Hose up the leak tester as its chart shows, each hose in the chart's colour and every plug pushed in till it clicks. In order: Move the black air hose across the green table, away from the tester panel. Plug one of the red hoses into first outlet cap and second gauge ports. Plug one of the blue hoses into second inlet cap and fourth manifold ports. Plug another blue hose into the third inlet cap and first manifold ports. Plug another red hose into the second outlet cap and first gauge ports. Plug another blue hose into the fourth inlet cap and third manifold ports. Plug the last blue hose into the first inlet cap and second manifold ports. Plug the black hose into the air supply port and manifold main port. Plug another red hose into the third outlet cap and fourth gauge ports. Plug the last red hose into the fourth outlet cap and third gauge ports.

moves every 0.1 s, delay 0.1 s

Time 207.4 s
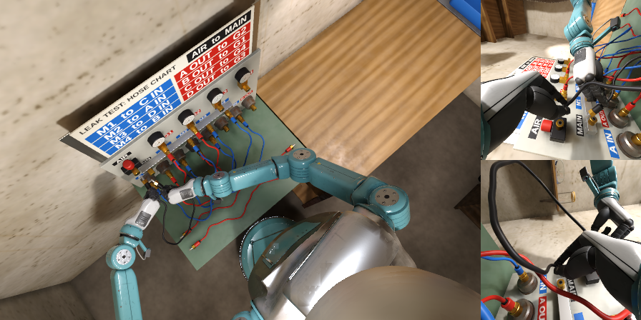C575 R432765295430564532432454442000t510540624i517550625m506546562e551742314 L426741289479566572434545440000t515463625i517444626m507455562e439721173

R500503503491505493500e494488505 L494506502500501499500
R499504504489506491500 L492507503
R499504504490506491500e491482507 L492506503500500500500
R499504503490506491500e491481507 L495504503
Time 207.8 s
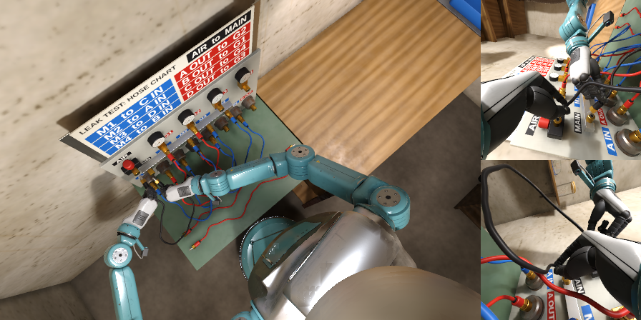C575 R432767296439574528424456453000t510540624i517550625m506546562e549738316 L424743290480566573434546441000t515463625i517444626m507455562e439723175

R499504504490506492500e491482506 L497500503
R500502503493503495500 L498499503
L498498503
R500500500500500500500 L499496503
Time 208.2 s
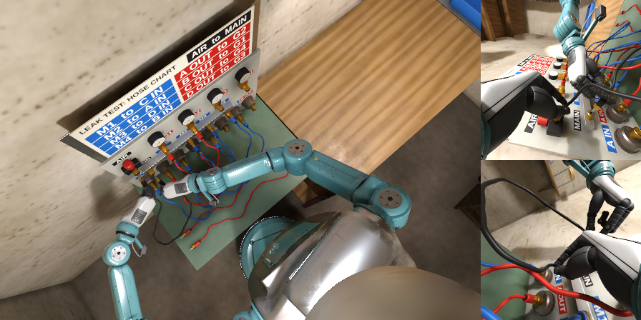C575 R433768297448583523417459463000t510540624i517550625m506546562e546731318 L422744291480566573434545441000t515463625i517444626m507455562e439724177

R500500500 L500494502
R500500500 L502492502
L503491502
L502494502
